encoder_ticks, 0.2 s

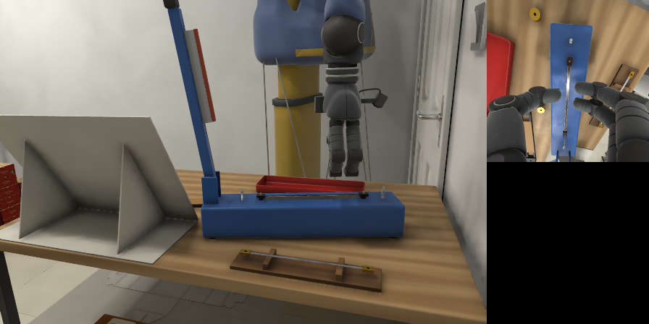R joints 31 97 -63 90 -58 6 145, 422 -902 126, 0 0 -100, 52 -86 0, 20, tips 0 -22 158, 15 20 160, -15 20 160. Torso joints 909. Base. Camera 693 -1597 356, -57 78 -27, 81 58 -4
2406,3156,1329,3070,1383,2114,3695,20,0,-22,158,15,20,160,-15,20,160,909,0,0,2048

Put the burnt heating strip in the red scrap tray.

2402,3162,1321,3067,1395,2121,3690,20,0,-22,158,15,20,160,-15,21,160,909,0,0,2048
